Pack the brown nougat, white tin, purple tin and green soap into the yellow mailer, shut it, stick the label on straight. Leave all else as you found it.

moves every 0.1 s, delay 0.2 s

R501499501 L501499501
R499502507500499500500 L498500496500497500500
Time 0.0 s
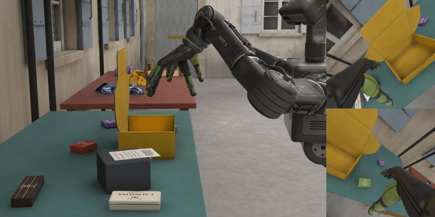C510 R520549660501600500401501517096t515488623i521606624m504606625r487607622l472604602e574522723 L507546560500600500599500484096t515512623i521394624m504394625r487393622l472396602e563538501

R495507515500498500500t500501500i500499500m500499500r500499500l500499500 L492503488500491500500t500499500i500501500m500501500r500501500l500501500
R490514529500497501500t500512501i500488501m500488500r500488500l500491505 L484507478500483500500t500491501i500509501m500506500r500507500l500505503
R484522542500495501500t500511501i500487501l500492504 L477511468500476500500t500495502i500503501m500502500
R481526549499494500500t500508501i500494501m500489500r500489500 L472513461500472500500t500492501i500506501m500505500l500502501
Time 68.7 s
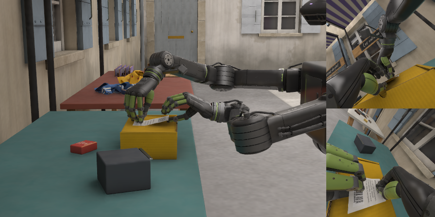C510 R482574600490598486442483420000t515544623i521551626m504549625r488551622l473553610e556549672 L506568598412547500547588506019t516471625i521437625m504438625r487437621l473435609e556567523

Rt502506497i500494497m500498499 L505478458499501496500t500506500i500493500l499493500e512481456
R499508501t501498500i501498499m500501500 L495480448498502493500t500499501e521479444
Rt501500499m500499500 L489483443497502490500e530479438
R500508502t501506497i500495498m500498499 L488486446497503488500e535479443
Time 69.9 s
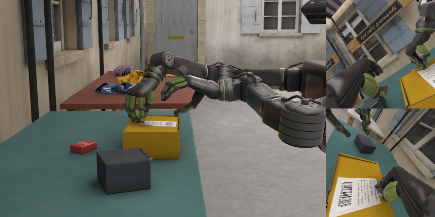C510 R482574600489598486442482420000t514543621i523548625m504549624r488551622l473553610e556549672 L507555561423564502564577499040t515481625i521426625m504426625r487425621l472424610e576552486

Rt501508497i499498499 L500500502
Rt501509497
Ri498497498 L499500502
Rt501510497
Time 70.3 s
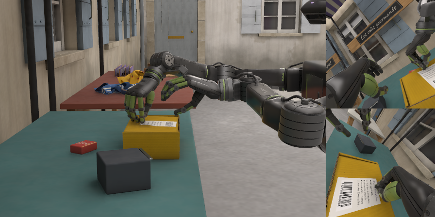C510 R482574600489598486442482420000t514543621i523548625m504548624r488551622l473553610e556549672 L507555561423564502564577499040t515481625i521426625m504426625r487425621l472424610e575552486

Ri498496498
Rt502510498
R502508500
R506506497t502510497i499495497m501498499
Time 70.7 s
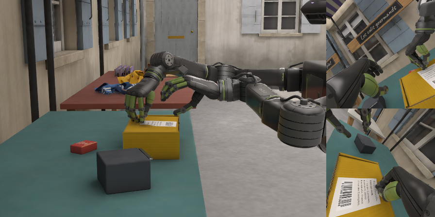C510 R482574600489598486442482420000t514543622i522548625m504549624r488551622l473553610e556549672 L506555561423564502564577499040t515481625i521426625m504426625r487425621l472424610e575552486

R512505493t503510497
R521504490t504510497i499494497
R529503491i499492497m500495498r500496500l500496500 L502499500
R534504495
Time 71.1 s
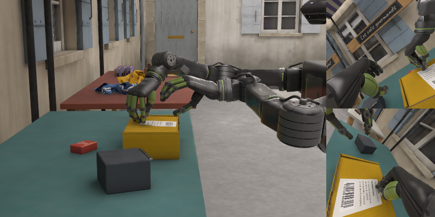C510 R485574598489598486442483420000t513545622i521549625m504550625r488551622l473553610e557549674 L506555562423564502564577499040t515481625i521426625m504426625r487425621l472424610e575552486

R535504499
R534505500500500499500m501494498
R531505502
R528506507
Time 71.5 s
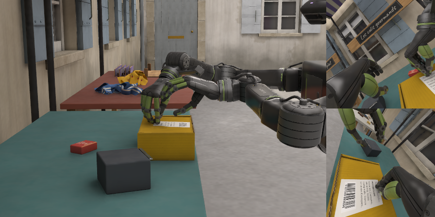C510 R498574596489598486442482420000t513545622i522549625m503550625r488547622l473549610e560550682 L506555561423564502564577499040t515481625i521426625m504426625r487425621l472424610e575552486

R520506514
R509506521
R496506522t503507498i498495498m501497498r500504500l500502500
R484506517l500504500
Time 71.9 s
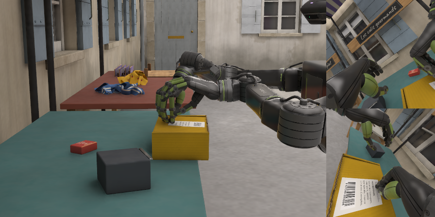C510 R508573599489598485442481420000t513545623i522549625m503550626r488547622l473549610e563552689 L506555561423564502564577499040t515481625i521426625m504426625r487425621l472424610e575552486

R475506511
R470505506t503510497i499492497m500497499
R468504504t503510496
R467503503
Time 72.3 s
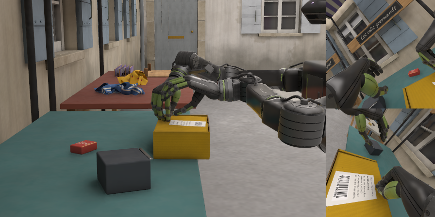C510 R500573605490598485442482420000t514545623i521550626m504550625r488551622l473552610e562552687 L507555561423564502564577499040t515481625i521426625m504426625r487425621l472424610e575553486

R472502503t502505499i499495498m500498499
R482497501
R491496501t503505498
Rt503502499i499498499m501499499
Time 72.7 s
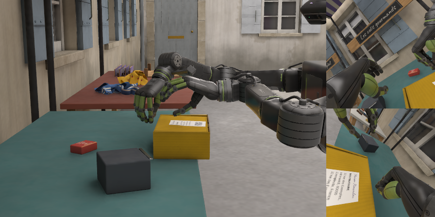C510 R487575606491599486442483420000t513545623i521549625m503550626r488551622l473553610e559551679 L506555561424564502564577499040t515481625i521426625m504426625r487425621l472424610e575552486

hold
Rt503507497i499496498m501497498
Rt503505499i500497499m500498499
Rt502502500i500499500m500499500
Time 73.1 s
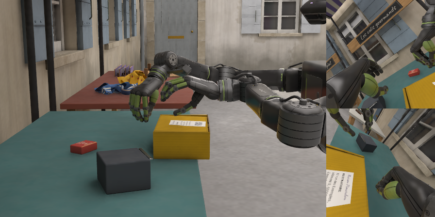C510 R486574606490599486442483420000t513544623i521549625m504550625r488551622l473553610e558551678 L506555561423564502564577499040t515481625i521426625m504426625r487425621l472424610e575552486

R501496501t502501500
R501490501t502500500i501500500
R504482506500503501500i500499499m500499499
R507476514499508501500t501500499i500499499
R511474525498514502500t501498500i500503501m500501500r500502500l499502500
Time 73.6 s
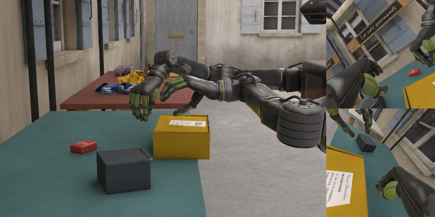C510 R486572606490599486441483421000t513543623i522551626m504551626r488551622l473553610e559549679 L506555561423564502564577499040t515481625i521426625m504426625r487425621l472424610e575552486

R516475536498519503500t501490501i501512503m500510501r500509500l500506500
R518477542497523503500t501481501i501516501m500516501r500517501l499515500
R518480542497524503500t500480500i500519500m500518500r500519500l500517500
R515483535498520502500t500486500i499514499m500513499r500512499l500511500
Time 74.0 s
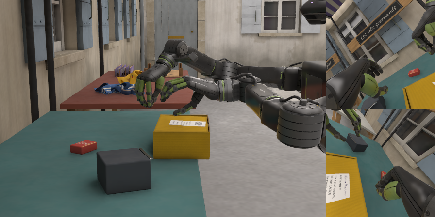C510 R491561619483598487425479437003t514538624i522556627m504555626r487556622l472557610e566545694 L506555561423564502564577499040t515481625i521426625m504426625r487425621l472424610e575552486

R511488525498514502500t500494500i499509499r500506499l501508499e514491517
R507493514499508501500e509493510
Ri500501499e502497502
R501498500
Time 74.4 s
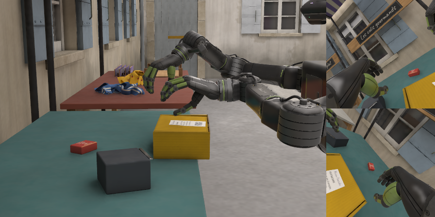C510 R496555632476596489412474460036t514521624i521572626m504571625r487572622l472572609e573543703 L506555562423564502564577499040t515481625i521426625m504426625r487425621l472424610e575553486

Rt501501500i500500499
R501499500
R499499499500499499500 L504500504500500498500
R494500496500496499500 L510501512500501495500
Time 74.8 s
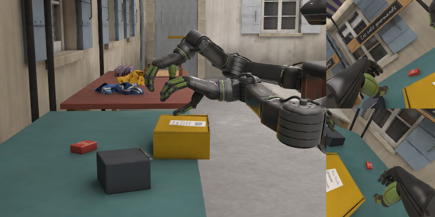C510 R496554633476597489412474461036t514521624i521572625m504572625r487572622l473574609e573542703 L506555561423564502564577499040t515481625i521426625m504426625r487425621l472424610e575553486

R486501493501491499500t500504500i500496500m500495500r500495500l500495500 L517504523499501492500t500494500i500505500m500504500r500505500l500504500
R480502491502487498500 L525507534499502487500e476492530
R481503490502487497500t500504500m500495500r500495500l500495500 L531509541499502484500t500494500i500505500m500504500l500504500e472489538
R487502493501491498500t500503500i500496500m500495500r500495500l500495500 L535509542499502483500t500495500i500505500m500504500r500504500l500505500e472490544
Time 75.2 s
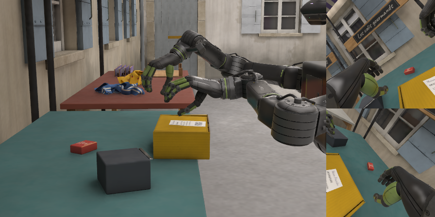C510 R492555631479597488415476453032t515523624i521570625m504569625r487570622l473571609e569543698 L512557569430571502571570497035t515478625i521428625m504428625r487427621l472426610e568551494

R493500496500495500500t500503500m500495500r500495500l500495500e497499494 L540509539499502484500t500495500i500505500m500504500r500504500l500505500e476491545
Rt500503500i500496500m500495500r500495500l500496500e497502496 L544509536499501485500t500495500i500505500m500504500r500504500l500505500e481480545
Rt500503500i500496500m500495500r500495500l500496500 L544511531499500488500t500495500i500505500m500504500r500504500l500506500e486470540
R501498500500500500500t500504500i500496500m500495500r500495500l500496500 L542516525499500490500t500495500i500505500m500504500r500504500l500506500e492468536
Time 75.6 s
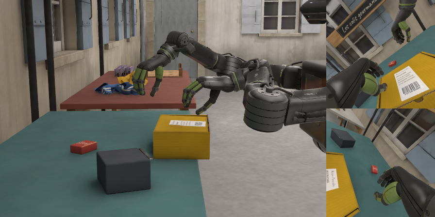C510 R486556628483598487421479442022t515527624i521566625m504563625r487564622l472565609e566543694 L528563587450586504586550494023t515471625i521434625m504433625r487433621l472431610e558545513

Rt500504500i500496500m500495500r500495500l500496500 L534524518499500493500t500495500i500505500m500504500r500504500l500506500e496475530
Rt500499500i500496500m500495500r500495500l500496500 L522531510499500496500t500495500i500505500m500505500r500504500l500506500e498484521
Ri500496500m500495500r500495500l500496500 L511532504t500495500i500505500m500504500r500504500l500506500e499491512
Ri500496500m500495500r500495500l500496500 L502528501501500500500t500495500i500505500m500505500r500504500l500506500e499499506
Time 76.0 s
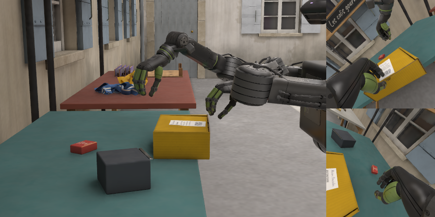C510 R486556628483598487421479442013t515532624i521561625m504557625r487558622l472561609e566543693 L545572597461592502592539494012t515466625i521440625m504438625r487437621l472438610e555534527

Ri500496500m500496500r500496500l500496500 L494521500501500503500t500495500i500506500m500505500r500505500l500506500e499506503
Ri500496500m500497500r500497500l500496500 L488512500500500506500t500495500i500506500m500505500r500505500
R501499496500499500500i500496500l500497500 L484506501501500509500m500505500r500505500
R502502491500498500500i500495500 L482503501501500511500m500504500r500505500
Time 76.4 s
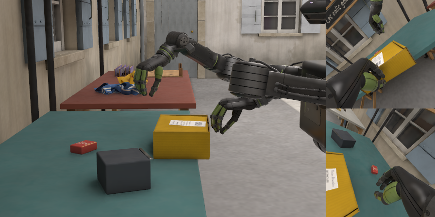C510 R486556628483598487421479442010t515529624i521556625m504551626r487552622l472556609e566543693 L544583598459591502591541494000t515460625i521446626m504444625r487443621l472446610e555535529

R501506484501496500500t500502500i500499500 L481502500501501512500t500495498i500504498m500499500
R501510477501493499500t500507499i499498499m500498499 L480501500501500512500t500494498m500498500
R501512473501492499500t500506500i500498500m500500499 L480501500501500511500e500501503
R501512471501492500500t500506500m500501500 L480501501501500510500t500494498i500504499m500499501e500500504
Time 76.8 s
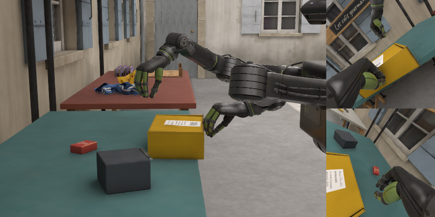C510 R487558623484598487424480438007t515529624i521552625m504550625r487551622l472553609e564544690 L535584599445583504583556494000t515459625i521448626m504449624r487448621l472447610e554536529

R502512470501492500500t500504501m500501501 L481501501501500510500m500499501
R502513471501491499500t500505501 L481502501501500511500
R502512474501492499500t500505500 L481502501501500512500
R501509479500494499500t500506500 L481502501501500513500e498516502
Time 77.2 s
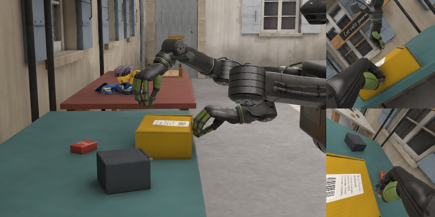C510 R487564611487598487432481429000t515536624i521550625m504551626r487551622l472553609e560546682 L526585599432573504573568495000t515457624i522448626m504449624r487448621l472447610e554537531

R501505486500496500500t500506498i499497499m500499499 L484502501501500512500e498520499
R501501493t501510496i499494498m500497498 L489501500501500509500e499517498
Rt501507497i499495498m500498499 L494500500500501505500e500510497
R502499499t501503499i500497499m500499500 L498499500500501502500e500503497
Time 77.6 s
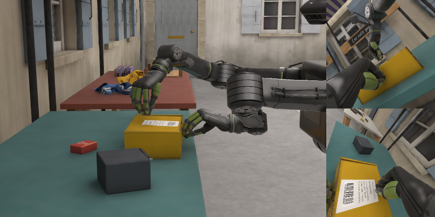C510 R487568603489598486438483423000t515541625i521551626m504550625r487551622l472553609e558548677 L518586600420560505560580496000t515457624i522448626m504449624r487448621l472447610e553544531

hold
hold
Li499503499
hold
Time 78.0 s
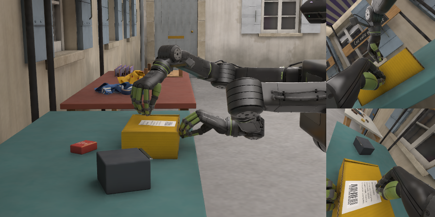C510 R487568602489598486438482423000t515541624i521551626m504549625r487551622l472553609e558547677 L516586600418557506557582496000t515458624i522449626m504448624r487448621l472447610e553545531

R501500500 Lt500495498
R502503500 Li500503499
R504508499
R505512498
R506513498 Lt501496498
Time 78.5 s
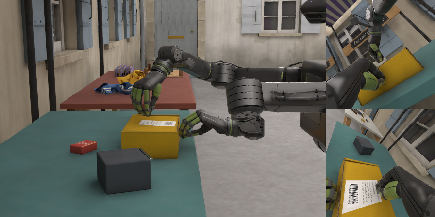C510 R488569602489598486438482423000t515541624i521551626m504549625r487551622l472553609e558549678 L516586600418557506557582496000t514458624i521449626m504448624r487448621l472447610e553545531

R507509499
R508506499 Li500502499
R513506497t501507498i499494498m500499499
R518505496t503512496i499491497m501497498
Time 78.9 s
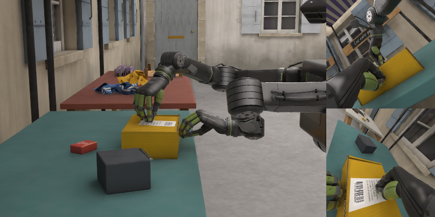C510 R490573602488598486438482423000t514542624i521551626m504549625r487551622l472553609e559551680 L516586600418557506557582496000t515458624i522449626m504449624r487448621l472447610e553545531

R521505496t503511496i499491496
R522504495
R523504495
R523504496
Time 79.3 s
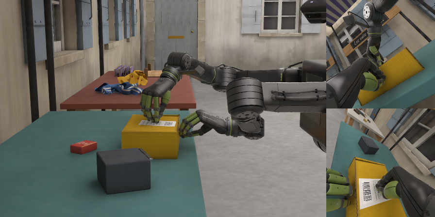C510 R497574600488598486438482423000t514545623i522551626m504551625r487551622l472553609e561552684 L516586600418557506557582496000t515458624i522448626m504448624r487448621l472447610e553545531

R520504499
R516504503
R511504508
R506504513
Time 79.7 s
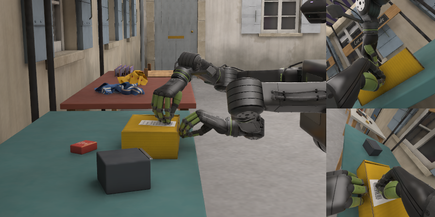C510 R505574600488598486438481423000t514546623i522552626m504551625r487551622l472553609e563553688 L516586600418557506557582496000t515458624i522448626m504448624r487448621l472447610e553545531

R503505513
R502505510
hold
Li499503499
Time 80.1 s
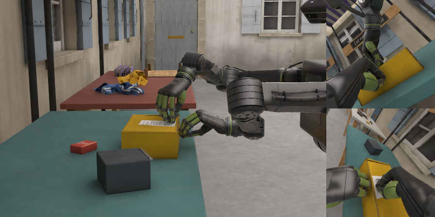C510 R508574604488598485439481423000t514546623i522552626m505551625r487551622l472553609e565553691 L517586600418557506557582496000t515458624i522448626m504448624r487448621l472447610e553545531

hold
hold
R500497503501501499500 L505498499
R500488507501503499500 L510496498e501505499
R502476517499508501500t502502499i499498499m500502500r500505500l499505501 L514492493e501502492
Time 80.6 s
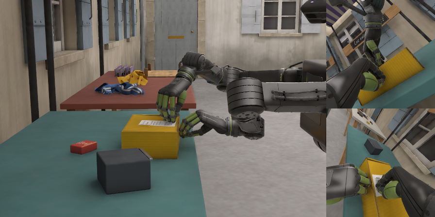C510 R508574605489598486438482423000t514545623i522552626m505551625r487551622l472553609e565553692 L517586600418557506557582496000t515458624i521448626m504448625r487448621l472447610e553545531

R504469530499515502500t501487501i500511501m499510500r500515501l499514501 L516488484t500496499e503496486
R505467543498522503500t501478501i500516500m499523502r500518500l500517500 L513484473t500501500i500498500m500496501r500496501l500495500e506488474
R505476551498525503500t500478502i500517500m500517500r500512499 L507484463500499500500t500511501i501489501m500488501r500488501l500491500e510485463
R504477546498523503500t500486501i499512500m500511500r500509499l501509499 L502480458t500518500i501483501m500486500r500483500l500482500e516482457
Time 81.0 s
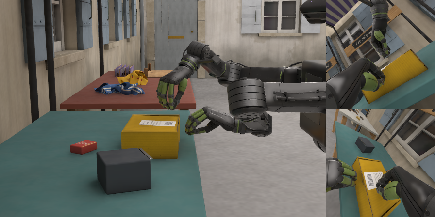C510 R508563618484598488423479439010t515535624i522560626m504560626r487563622l471565610e570548700 L523582593418557506557582496000t514458624i521448626m504447625r487448622l472446610e555544524

R503483536499519502500i499506500m500503499 L500482457i500485500m500487500r501487499l500486500e521482452
R502490521500511501500 L499482457t500510500i499491499r501492499l500490499e527483450
R501494508500504501500 L498482459e530484453
L499486468i499499499e527489463
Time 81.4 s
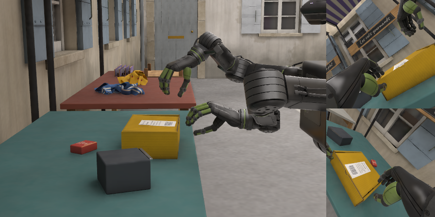C510 R509555634477597491411475463035t515522625i521571626m504572626r487572621l472574609e578545708 L523573574418557505557582497028t514475624i522431626m504432625r488432621l472430610e564536503

L500490479e520493474
L500495490
hold
L501499500
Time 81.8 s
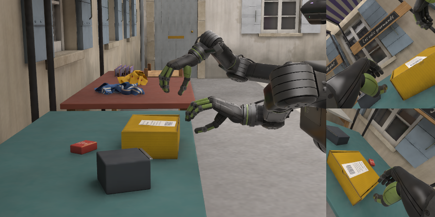C510 R509555635477597491410475464035t515521625i521572626m504572626r487572621l472574609e578545708 L523569564418557506557582497031t515476624i521431625m504431625r488430621l472428609e573532491

hold
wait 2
R501499500500501500500 L501499499
hold
hold
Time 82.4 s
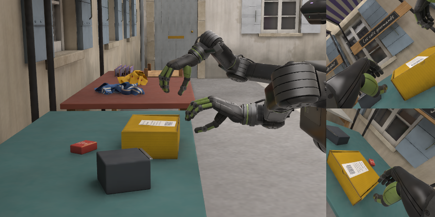C510 R509555635477597491410475464035t515521625i521572626m504572626r487572621l472574609e578545708 L523569564418557505557582497031t515476624i521430625m504431625r488430621l472428609e573532491

hold
hold
hold
hold
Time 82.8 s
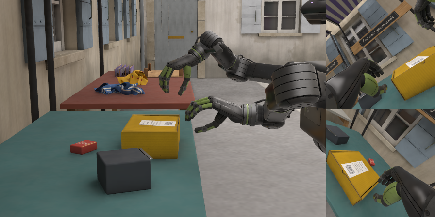C510 R509555635477597491410475464035t515521625i521572626m504572626r487572621l472574609e578545708 L523569564418557505557582497031t515476624i521430625m504431625r488430621l472428609e573532491

hold
hold
hold
hold
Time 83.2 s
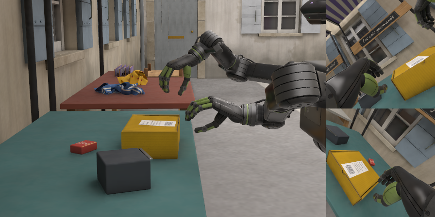C510 R509555635477597491410475464035t515521625i521572626m504572626r487572621l472574609e578545708 L523569564418557505557582497031t515476624i521430625m504431625r488430621l472428609e573532491

done
